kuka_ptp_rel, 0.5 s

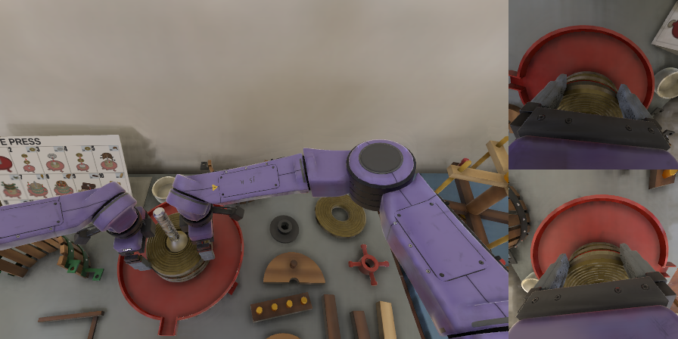R joints 89 -5 73 86 65 87 145, 382 124 143, 0 -1 -100, -98 -17 0, 94. L joints 115 74 41 132 55 80 135, 357 277 144, 1 1 -100, 99 16 1, 94. Torso joints 801. Base. Head 0 52. Camera 125 0 760, 62 0 -79, 0 -100 0

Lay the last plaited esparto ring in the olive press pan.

R: PTP_REL {A1 5.24, A2 8.47, A3 1.74, A4 9.56, A5 2.01, A6 2.21, A7 -4.58}
L: PTP_REL {A1 8.49, A2 7.99, A3 -0.11, A4 2.16, A5 -0.18, A6 10.79, A7 -15.86}
